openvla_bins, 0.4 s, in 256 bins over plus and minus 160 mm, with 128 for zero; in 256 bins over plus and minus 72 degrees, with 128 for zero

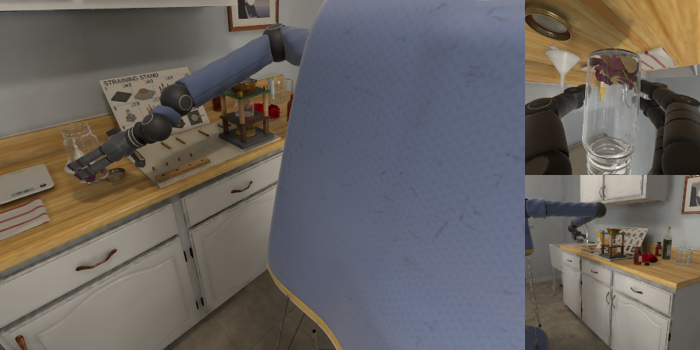R -523 -42 827, -90 34 29, -8 52 -85, 75, tips 0 -49 176, 15 50 178, -15 47 178. Base. Camera 1426, -2 -85 -52

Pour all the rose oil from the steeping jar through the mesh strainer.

105 177 123 128 128 128 101 128 128 128 128 128 128 128 128 128 128 128 128
